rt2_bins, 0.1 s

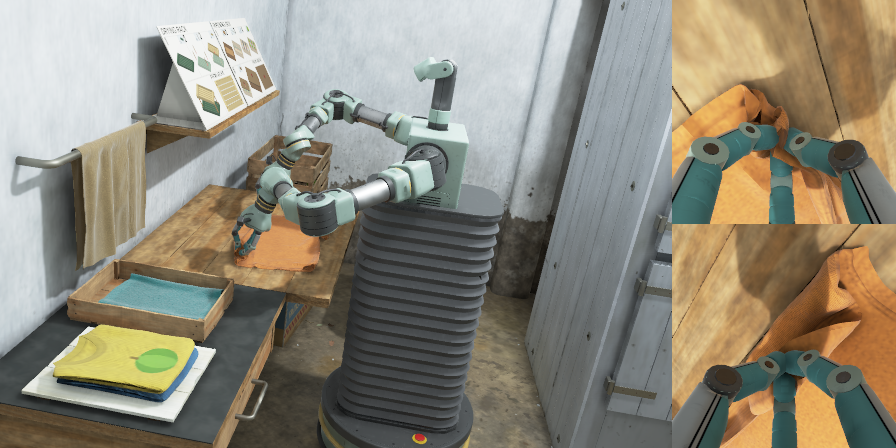R 572 -85 887, 43 5 -90, -89 -16 -44, 0, tips 0 -5 147, 5 4 148, -10 6 147. L 549 236 839, 39 0 -92, 91 16 39, 3, tips 0 5 147, 10 -7 146, -8 -7 147. Base. Camera 106 1920 1593, 9 -93 -35, -98 -14 11

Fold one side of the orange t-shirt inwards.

0 125 128 127 128 128 128 187 128 128 128 128 128 128 128 128 128 127 128 127 128 128 128 195 128 128 128 128 128 128 128 128 128 128 128 128
